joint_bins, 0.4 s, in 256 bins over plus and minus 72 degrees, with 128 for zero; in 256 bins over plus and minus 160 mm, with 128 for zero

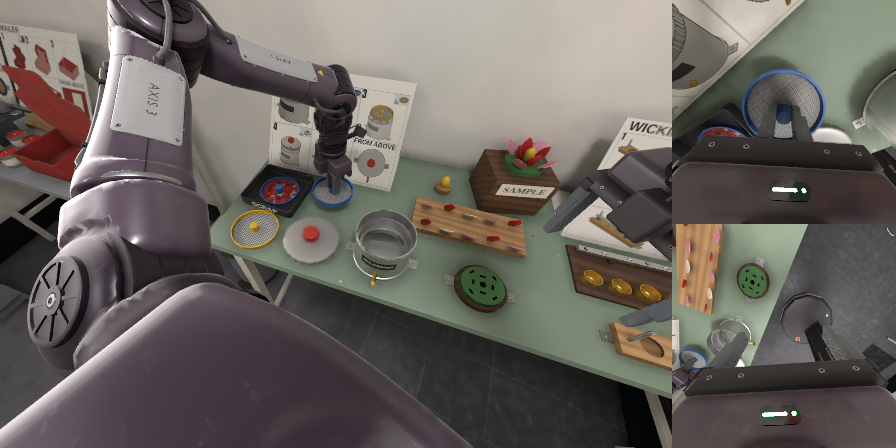R joints 158 19 -129 110 -58 55 -145, 414 -81 317, -1 0 -100, -64 -77 1, 110. L joints -57 131 31 87 -58 23 104, 517 401 62, 0 0 -100, -33 -95 0, 21. Torso joints 728. Camera 114 51 582, 47 39 -79, 64 -77 0

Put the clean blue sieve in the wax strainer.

128 128 128 128 128 128 128 255 142 130 135 146 117 129 143 25 128
